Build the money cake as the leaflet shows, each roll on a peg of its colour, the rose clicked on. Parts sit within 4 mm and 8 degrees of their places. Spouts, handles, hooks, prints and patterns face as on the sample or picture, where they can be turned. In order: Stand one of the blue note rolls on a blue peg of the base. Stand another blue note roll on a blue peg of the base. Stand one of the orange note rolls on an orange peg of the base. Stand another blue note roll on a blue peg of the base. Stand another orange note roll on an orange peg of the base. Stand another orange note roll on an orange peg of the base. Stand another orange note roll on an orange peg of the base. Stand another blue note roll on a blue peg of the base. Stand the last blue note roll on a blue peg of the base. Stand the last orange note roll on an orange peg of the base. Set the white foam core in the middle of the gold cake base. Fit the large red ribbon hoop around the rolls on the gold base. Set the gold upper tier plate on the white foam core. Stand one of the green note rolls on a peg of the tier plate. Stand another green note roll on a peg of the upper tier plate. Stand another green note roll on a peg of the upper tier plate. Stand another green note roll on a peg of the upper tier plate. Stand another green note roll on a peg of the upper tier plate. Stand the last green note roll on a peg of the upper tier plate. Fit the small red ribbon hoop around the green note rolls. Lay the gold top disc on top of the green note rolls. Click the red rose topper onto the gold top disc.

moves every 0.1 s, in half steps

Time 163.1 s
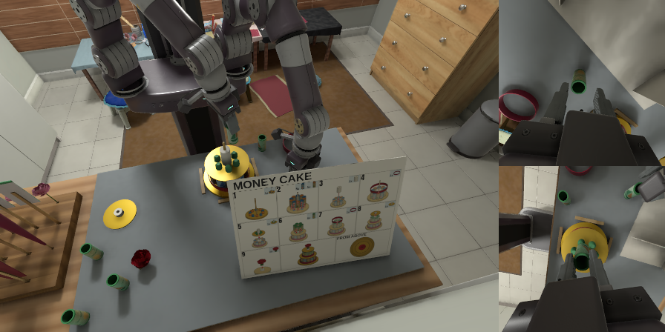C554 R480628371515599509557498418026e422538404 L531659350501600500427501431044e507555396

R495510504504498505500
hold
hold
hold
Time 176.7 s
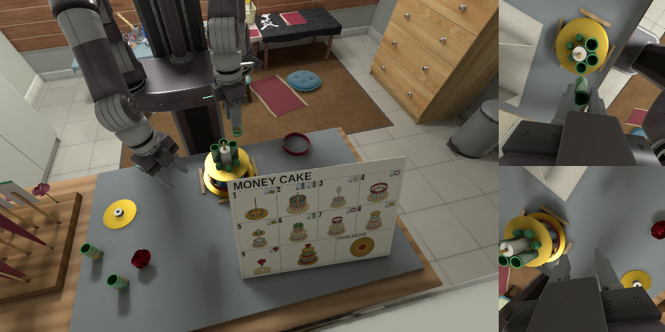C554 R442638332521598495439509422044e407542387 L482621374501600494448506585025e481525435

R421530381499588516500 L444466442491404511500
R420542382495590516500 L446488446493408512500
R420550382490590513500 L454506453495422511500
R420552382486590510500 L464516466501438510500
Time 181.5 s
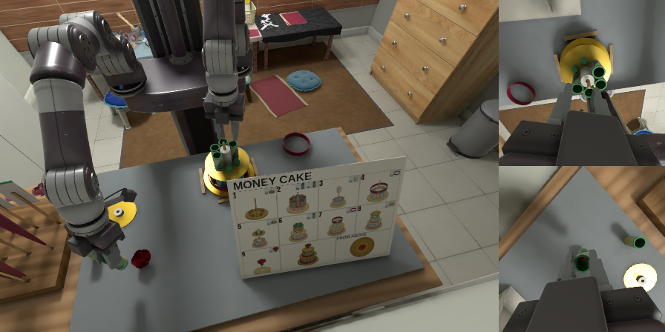C554 R413642287489595471406499534026e405559365 L482627367497600498401497511033e482529423

R594398603507460500500 L631500566500480507500
R596418606507460500500 L632524567500480507497
R598448608506458499500 L635554567501480506500
R596472606504458498500 L634582568501482506497
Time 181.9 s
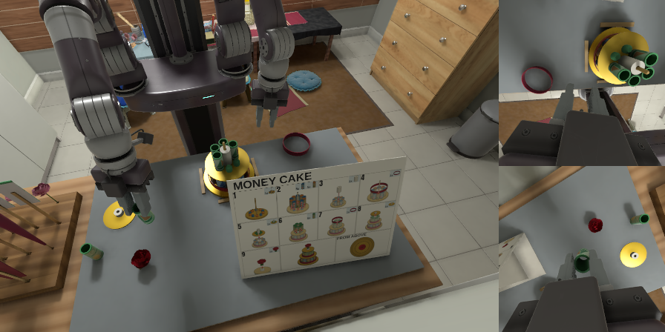C554 R430625306496596472400499509026e409543383 L506630379491600496400491498028e492529429

R598488608503458499500 L634602568501482506500
R598494608501458498500 L634612568502480504497
R597498609501458498500 L631614569502480504500
R597500609501456498500 L625612568502482504497
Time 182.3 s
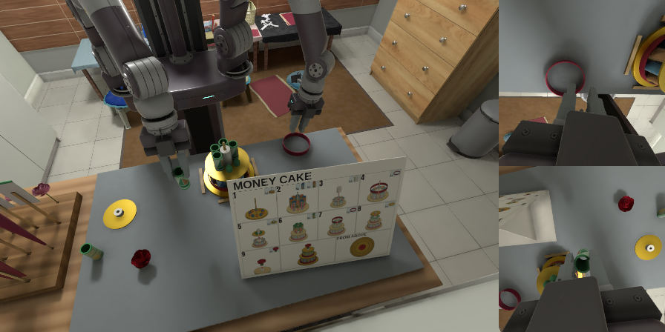C554 R453623331506596472403499475026e413536396 L536654395484599495403484483022e515541422

R595500605499458497500 L604600560501484503500
R589500600498460499500 L579582547502486501497
R572508585498468499500 L550552529
R553518566499476497500 L526526516501496498497
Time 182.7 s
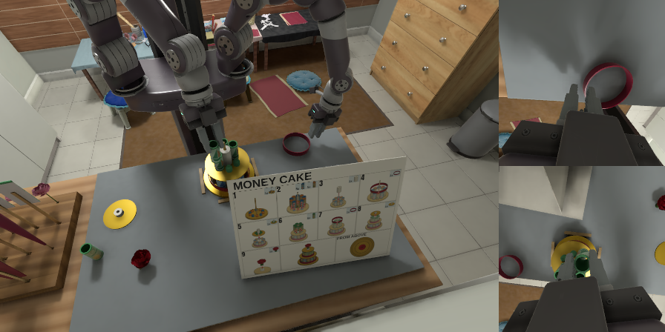C554 R472623351514595473414498449026e417535405 L554671405481598495405480475016e533555424

R531524541501484498500 L509510505
R515522521501490498500 L501502503
R506514509
L499498502
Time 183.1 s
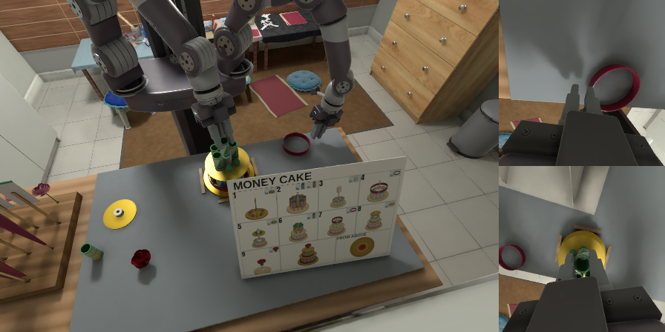C554 R476628356517595474418499442026e420536406 L555673405482598495405481474013e534557424

hold
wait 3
L497498501
L496498500
hold
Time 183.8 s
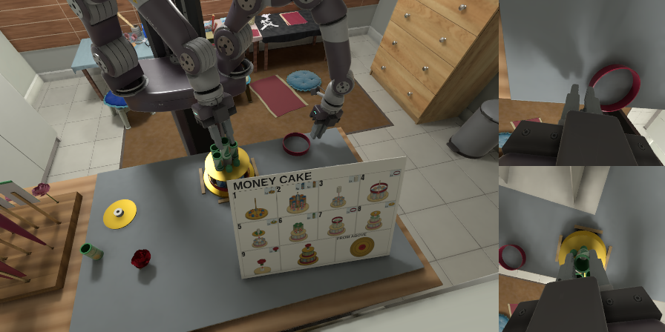C554 R476628356517595474418499442026e420536406 L555673405482598495405481474013e534557424

hold
hold
R498504503498500499500
R498512503
R498526503
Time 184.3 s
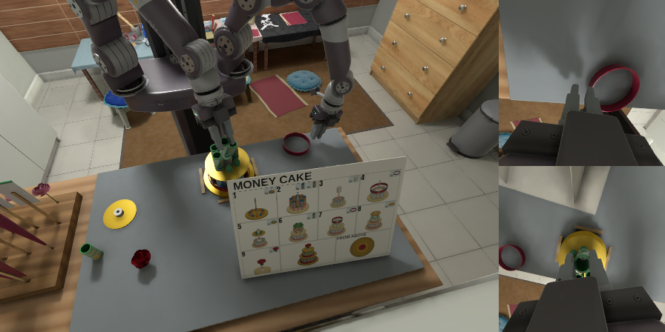C554 R476629357517595474418499442026e420536406 L555673405482598495405481474013e534557424

R499542502
R499554502
R496558502
R496550502
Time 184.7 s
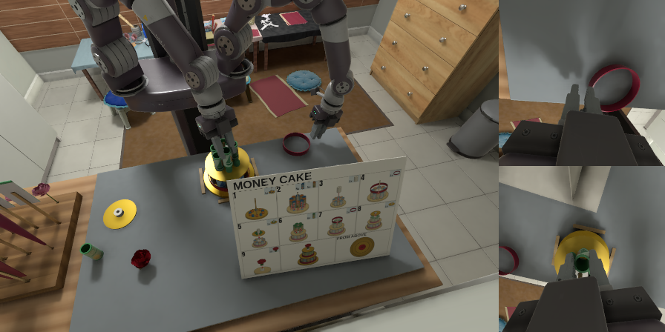C554 R477640357517595474418499442026e424541403 L555673405482598495405481474013e534557424

R496540502
R496526502
R496514502498500499510
hold
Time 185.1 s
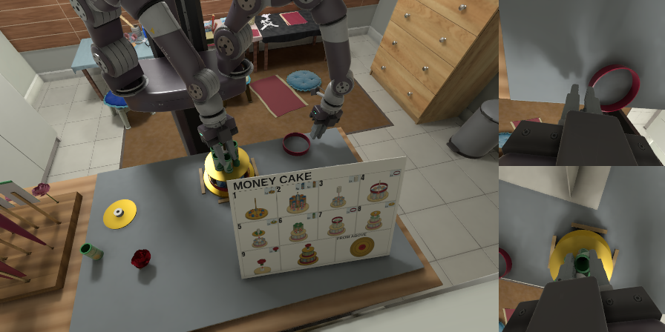C554 R476647357518595474418499442035e426544402 L555673405482598495405481474013e534557424

hold
hold
hold
R497496501
R497492501500502500500
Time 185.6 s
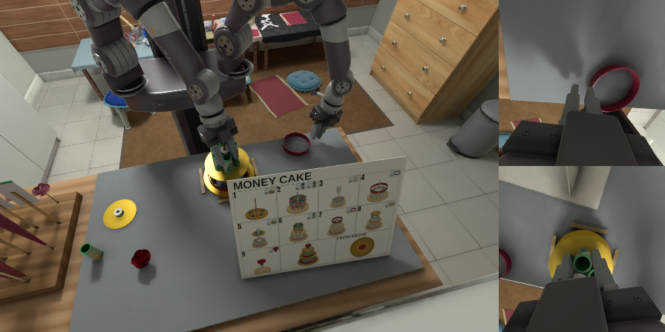C554 R476647357518595473418499442036e426544402 L555673405482598495405481474013e534557424

R494480499501504498500
R485470493503508499500
R462462481506520499500
R437458466509536496500
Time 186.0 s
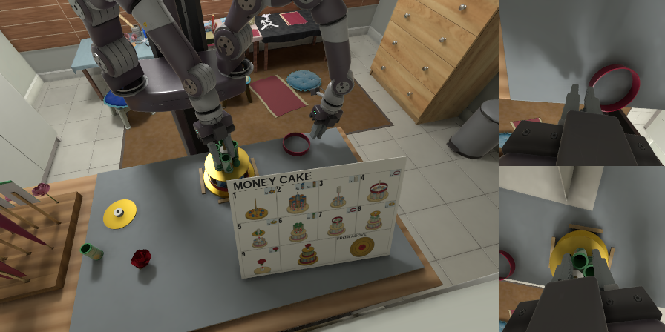C554 R473641355516595474414501449036e423541402 L555673405482598495405481474013e534557424

R409464449515552495500
R387474435517566496508
R374488430518576497500
R368496428515580498500
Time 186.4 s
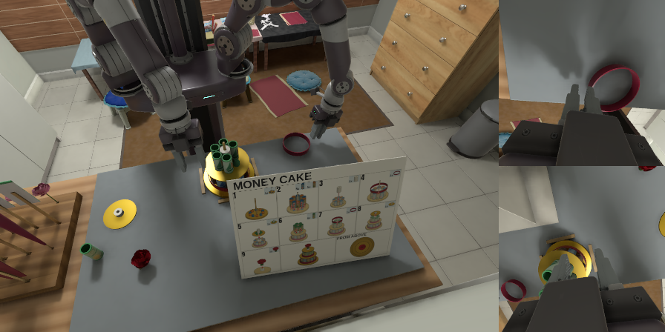C554 R451636342509597480401508492044e413538397 L555673405482598495405481474013e534557424

R367506425513580501500
R367516425511580502500
R365530426510580504500
R365540426507582504500
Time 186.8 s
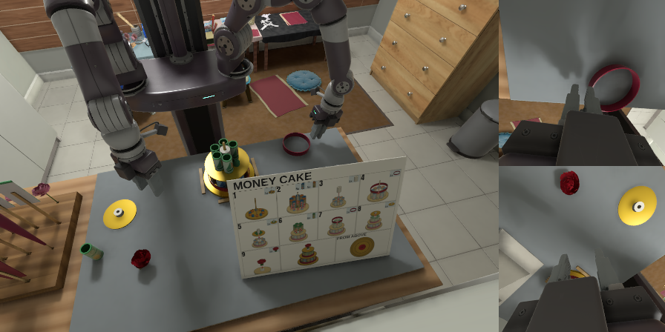C554 R428638328501599486409507542044e405541386 L555673405482598495405481474013e534557424

R365550426506582506500
R366554427502580508500
R369554426501578510500
R376552431499576509500
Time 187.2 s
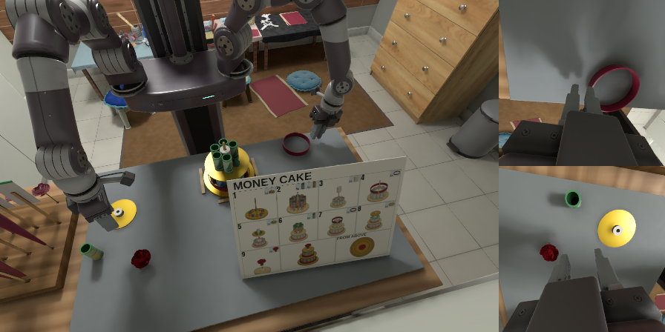C554 R400649312491599493447501585044e396554370 L555673405482598495405481474013e534557424

R395546445496562510500
R417538459496548510500
R450524474496530507500
R475512487498516503500
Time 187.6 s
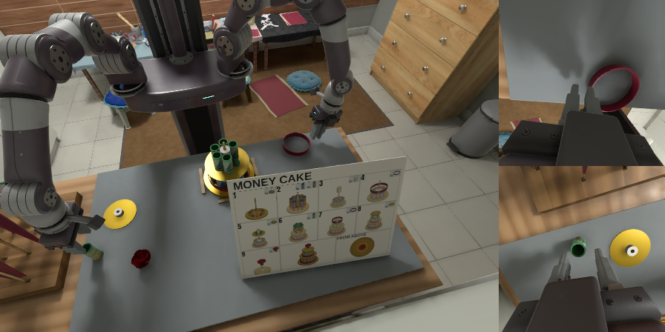C554 R381658301484599498486500599044e390565361 L555673405482598495405481474013e534557424

R489504495
hold
hold
hold
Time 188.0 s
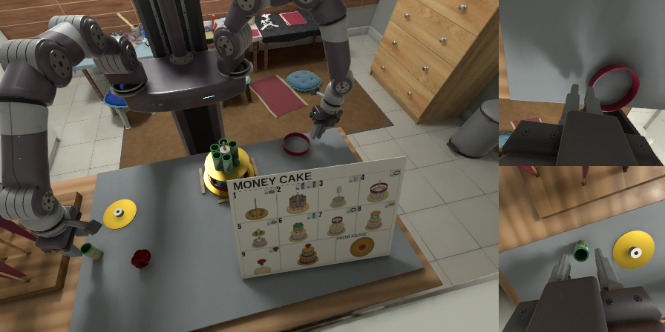C554 R379659299483598498490500600044e389567360 L555673405482598495405481474013e534557424

R500510500497502501497
R501522498497502501496
R500532500500502500500
R498532499500502500497
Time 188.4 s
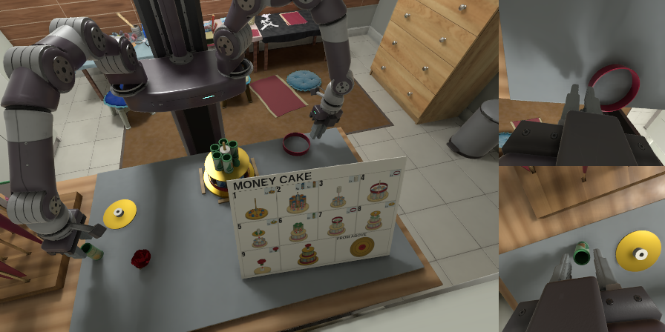C554 R379664299482598498492501600037e390569359 L555673405482598495405481474013e534557424

R497524501
R499512502498500499497
hold
R499500502500500500497
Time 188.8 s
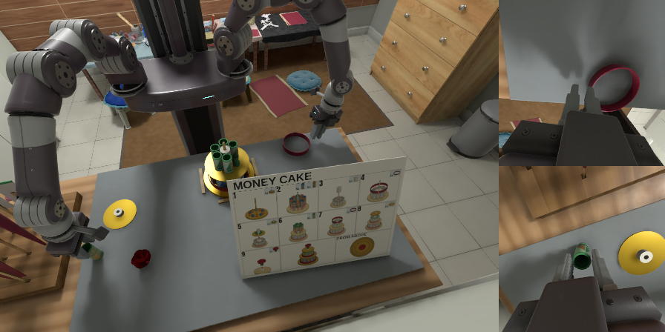C554 R379666299482598497492501600031e389572358 L555673405482598495405481474013e534557424

hold
R499500502500500500497
hold
R499498502500500500497
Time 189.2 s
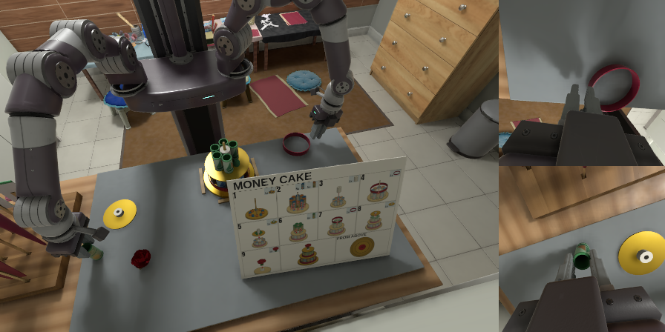C554 R379667299482598497492501600028e389572358 L555673405482598495405481474013e534557424

hold
hold
R505496503500496500500
R513490506501490498500
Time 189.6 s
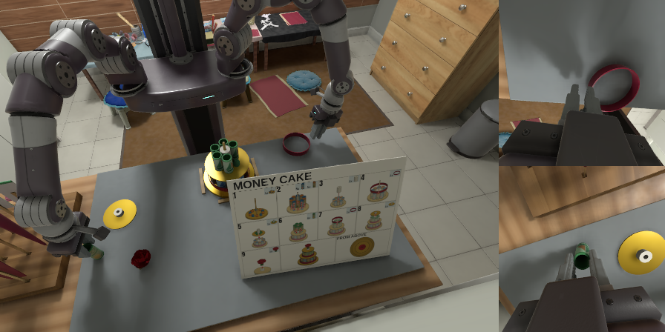C554 R380666299482598497490501600026e390572358 L555673405482598495405481474013e534557424

R536474510502476497500
R562458517505458496500
R595442525506436494500
R618432533505420491500
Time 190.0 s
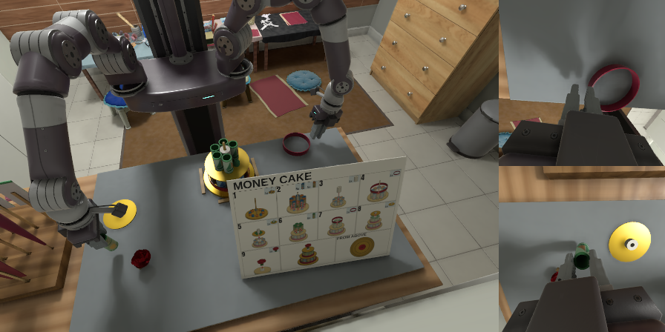C554 R392659302486599496462499593026e395564362 L555673405482598495405481474013e534557424

R633426540502408492500
R639426546501402491500
R639424553498400492500
R635424560495400492500
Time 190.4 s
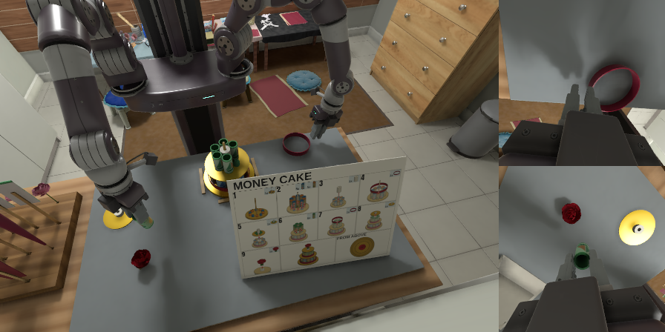C554 R425642313497599488408502539026e406550374 L555673405482598495405481474013e534557424

R628424567493400493500
R625424575494400494500
R620430583493400496500
R616440590492400498500
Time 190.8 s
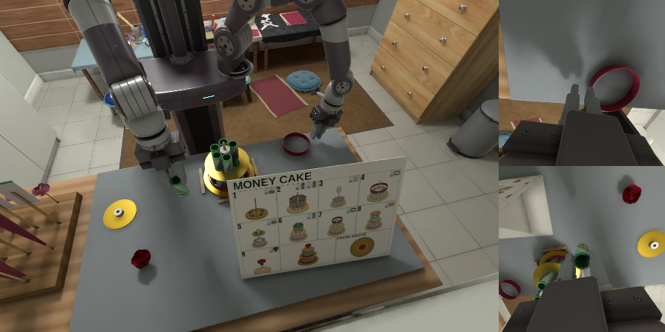C554 R447628327508599485403504476026e412540389 L555673405482598495405481474013e534557424

R609458598494402499500
R605472604494402501500
R597488609494404501500
R589500607496410502500
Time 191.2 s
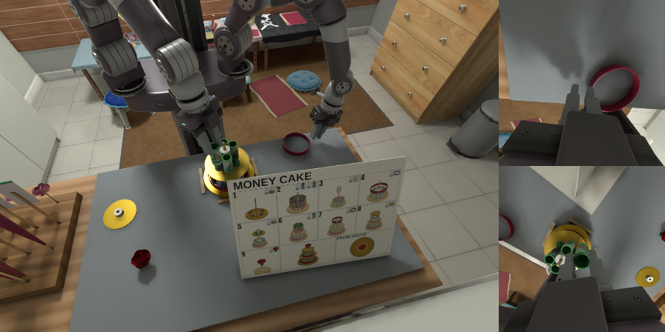C554 R472623351516598489448499414026e417536400 L555673405482598495405481474013e534557424

R570514588500426504500
R552522568501444503500
R530520542502466501500
R514514523501482498500
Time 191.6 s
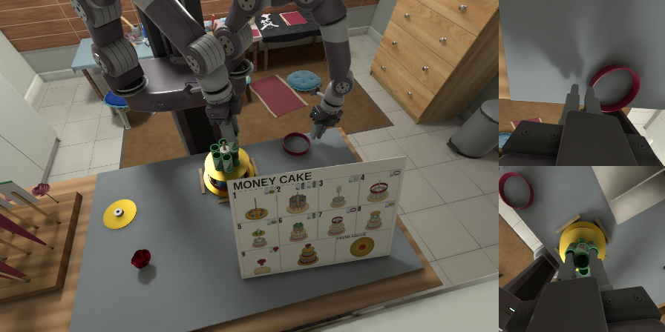C554 R481626363516599495480498402026e423538403 L555673405482598495405481474013e534557424

R504506509501492498500
hold
hold
R497502501
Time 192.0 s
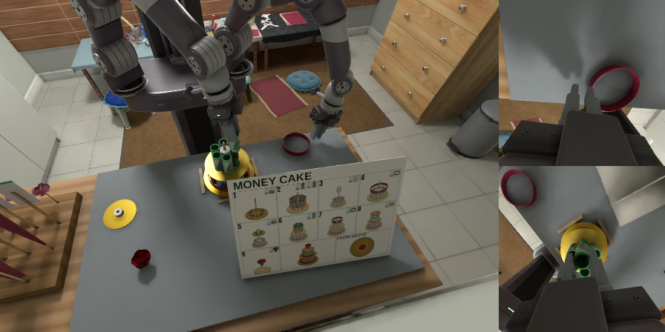C554 R482627364517598496483499401026e424538403 L555673405482598495405481474013e534557424

R496510500500502500500
R494524501
R494536501
R496546502
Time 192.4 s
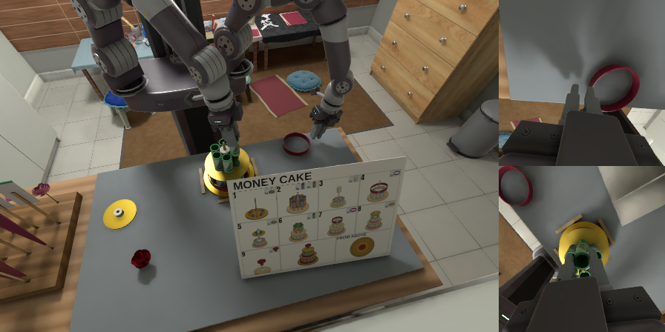C554 R482634364517599496482499402026e425540402 L555673405482598495405481474013e534557424

R497548501500500500500
R497544501
R497534501
R498522503
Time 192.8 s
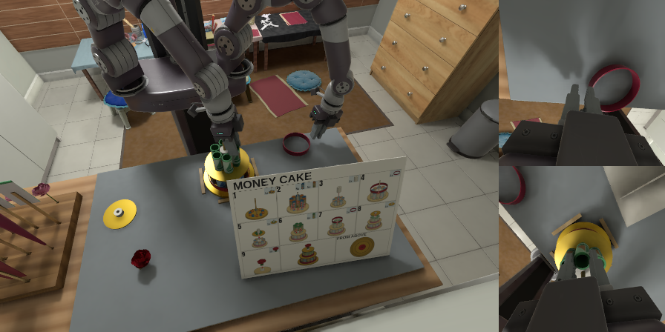C554 R482642363516599496483499402026e428544399 L555673405482598495405481474013e534557424

R498512503500500500510
hold
hold
hold
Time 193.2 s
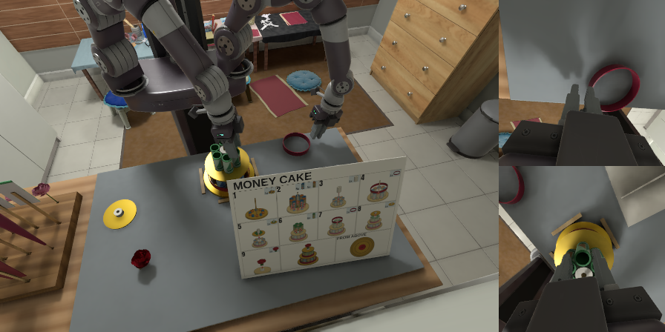C554 R482643364516599496483499402036e429545399 L555673405482598495405481474013e534557424

hold
R503488502501504498500
R515478502501508498500
R541474502506522499500
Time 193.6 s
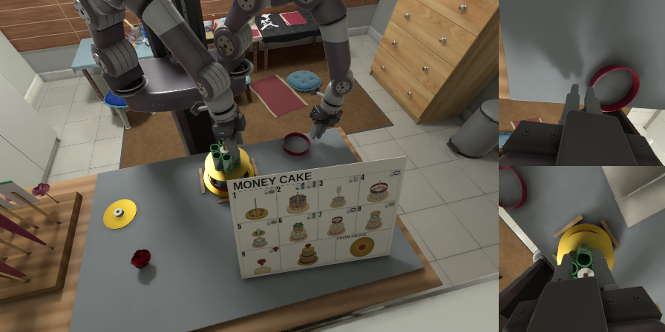C554 R483641364517599496480500402036e429544399 L555673405482598495405481474013e534557424

R568478504510536499497
R590496513513550498500
R599518526514560497500
R595550544514566497497
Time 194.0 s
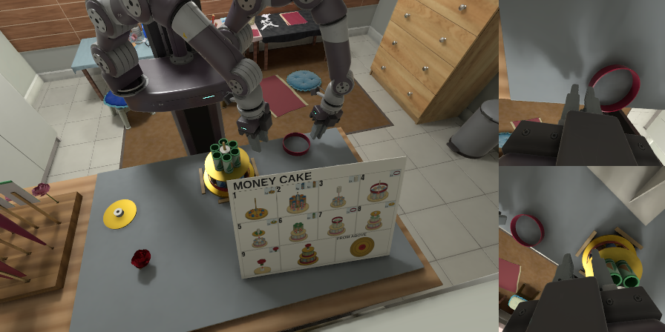C554 R504642367516599499443509419030e439551399 L555673405482598495405481474013e534557424

R582576562515566498500
R563598584517566496497
R548608598515566498500
R532598597513556498497
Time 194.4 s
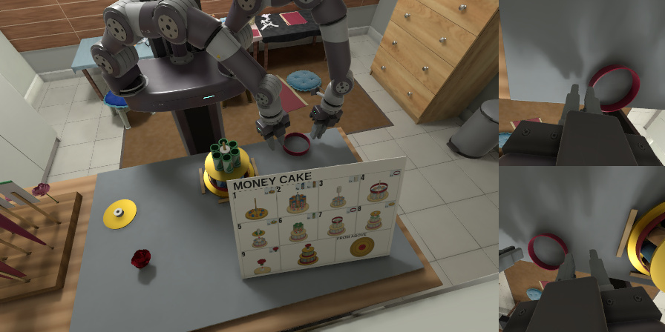C554 R515660383516599502414515451027e452565403 L555673405482598495405481474013e534557424

R520580585511546497500
R509552557508530498497
R503526530506514499500
R500508512502506497497
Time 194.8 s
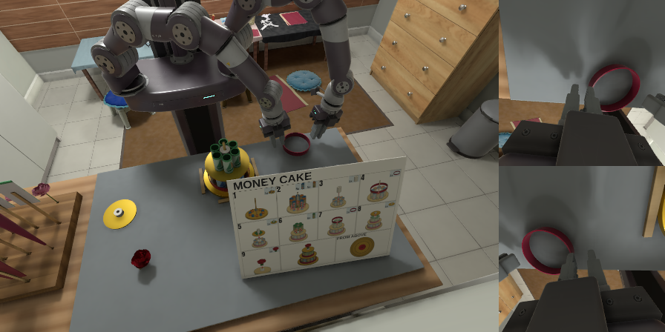C554 R519672395518598504405518473018e457572408 L555673405482598495405481474013e534557424

R498502503501502498500
R497498501500500500497
hold
hold
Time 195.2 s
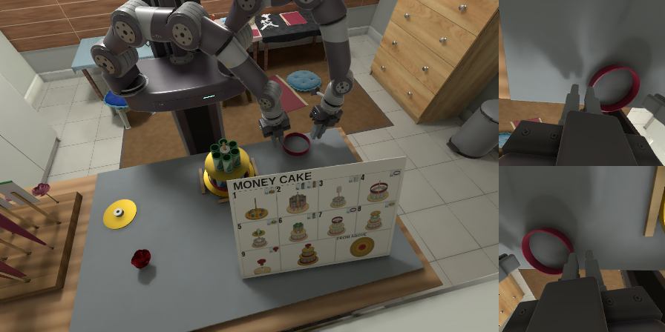C554 R519673395518598504405518474015e457572409 L555673405482598495405481474013e534557424

R498510499 L500506504
R498520496500498500500 L500518507501500498500
R499528497 L500526507
R499528497499500497497 L498526503
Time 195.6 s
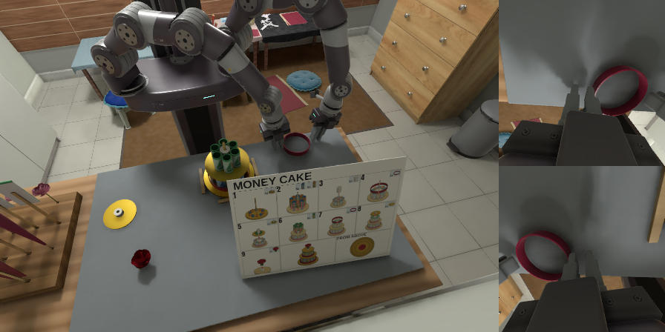C554 R519677395518598505405518473015e458575408 L556677406482598495405482474013e535559423

R497522501498500499497 L498518503
R499510502 L496510502
R505502503500500500500 L491502499
R510500504 L485500498
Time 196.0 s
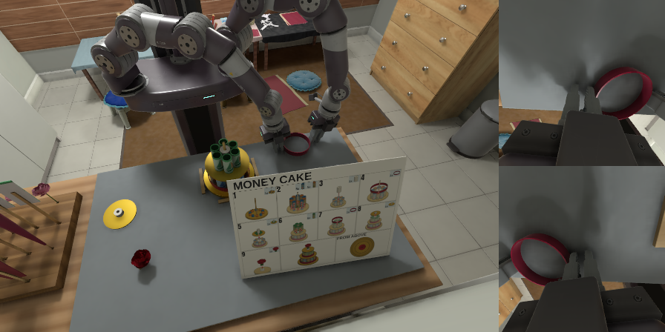C554 R520680395518598504405518473012e459578408 L555679406482598495405482474013e536561423

R510498504 L487498499
R505498503 L491496499
R499492502 L489492498
R492484498501500498503 L482484496
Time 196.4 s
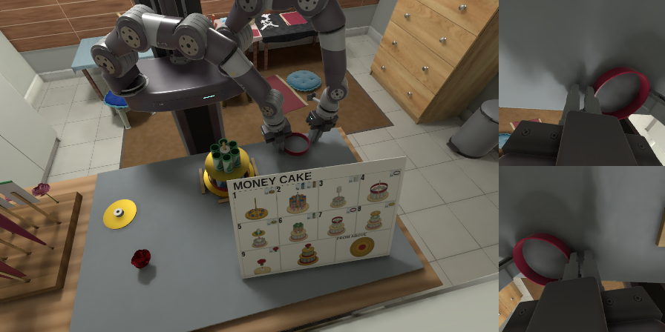C554 R520679395517598504405518473011e459579408 L553679405483598495405482474012e535560422

R475458487499500497503 L466460486
R454432476 L446434476
R429406466 L425408465
R413390458 L410390456
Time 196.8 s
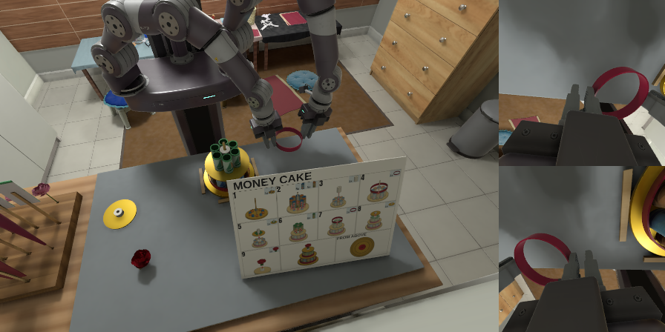C554 R509664389519598504406519473013e452565406 L542664399484599495405483474012e525549421

R406382454 L403382452
R405382453 L400384453
R403386452 L400386453
R403394452 L401394451
